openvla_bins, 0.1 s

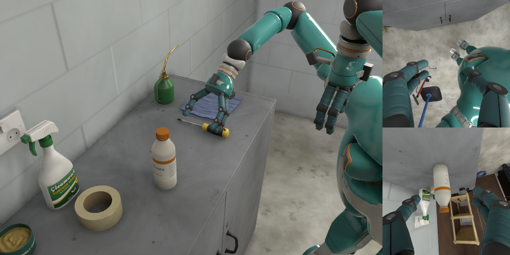R 29 -26 1056, -49 87 -4, 70 37 -61, 103, tips 0 -60 146, 12 59 147, -12 59 147. L 305 -25 757, 0 80 61, 63 -47 62, 70, tips 0 44 146, 12 -43 147, -12 -43 147. Camera 796, -1 -80 -60

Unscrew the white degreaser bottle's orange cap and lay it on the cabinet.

117 138 129 124 120 133 208 128 128 128 128 128 128 128 128 128 128 129 129 128 136 134 146 128 128 128 128 128 128 128 128 128
